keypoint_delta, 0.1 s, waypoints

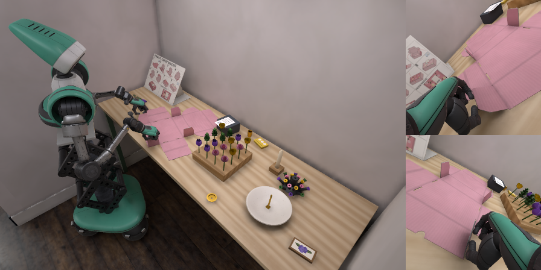R -324 976 1136, -5 99 12, 91 0 40, 6, tips 17 32 106, 18 62 108, 6 43 74, -9 40 66, -21 39 59. L -444 978 1411, 0 100 0, -92 0 -40, 6, tips 17 -32 106, 18 -63 109, 7 -43 74, -10 -40 66, -22 -39 60. Base. Camera 1026, 0 64 77, 100 1 0

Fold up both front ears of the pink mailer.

R488525530494498511494498511t500500500i500500500m500500499r500500499l500500500 L499501506504499504496499501t500500500i500500499m500500499r500500499l500500499 B500500500
